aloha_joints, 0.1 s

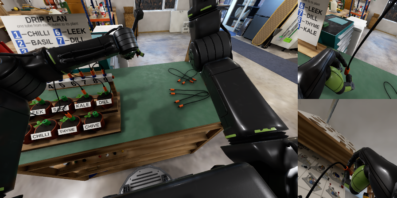R joints 103 5 -21 60 -7 -36 27, 660 -153 730, 100 0 0, 0 0 100, 2, tips 18 34 106, 19 57 107, 7 45 62, -10 43 55, -22 42 50. L joints 102 11 -88 84 46 -75 135, 631 -72 261, 48 -58 -66, -78 -63 -1, 12, tips 17 -28 107, 17 -66 108, 6 -44 74, -10 -40 66, -22 -39 60. Torso joints 373. Base. Camera 101 -17 491, 65 -14 -74, -21 -98 0
[1.781, 0.185, -1.536, 1.465, 0.802, -1.304, 2.365, 0.13, 0.017, -0.028, 0.107, 0.017, -0.066, 0.108, 0.006, -0.044, 0.074, -0.010, -0.040, 0.066, -0.022, -0.039, 0.060, 1.792, 0.092, -0.373, 1.053, -0.120, -0.628, 0.470, 0.02, 0.018, 0.034, 0.106, 0.019, 0.057, 0.107, 0.007, 0.045, 0.062, -0.010, 0.043, 0.055, -0.022, 0.042, 0.050, 0.373, 0.000, 0.000, 0.000]

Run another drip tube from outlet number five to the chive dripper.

[1.781, 0.184, -1.536, 1.464, 0.803, -1.304, 2.364, 0.09, 0.017, -0.029, 0.107, 0.018, -0.060, 0.108, 0.006, -0.044, 0.074, -0.010, -0.040, 0.066, -0.021, -0.039, 0.060, 1.792, 0.092, -0.373, 1.053, -0.121, -0.629, 0.470, 0.00, 0.019, 0.041, 0.104, 0.020, 0.051, 0.103, 0.007, 0.045, 0.062, -0.010, 0.043, 0.056, -0.022, 0.042, 0.051, 0.373, 0.000, 0.000, 0.000]
